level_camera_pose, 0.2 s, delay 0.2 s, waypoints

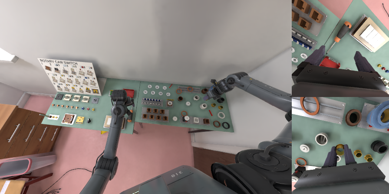R 511 755 308, 0 100 1, 96 -1 27, 26. L -143 695 211, 0 100 0, -94 0 -33, 94. Base. Camera 821, 0 92 39, 100 0 0
R628689327500600501596499527026 L464674303500600500406500467094 B500500500

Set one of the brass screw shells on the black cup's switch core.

R620687320500600500586500552020
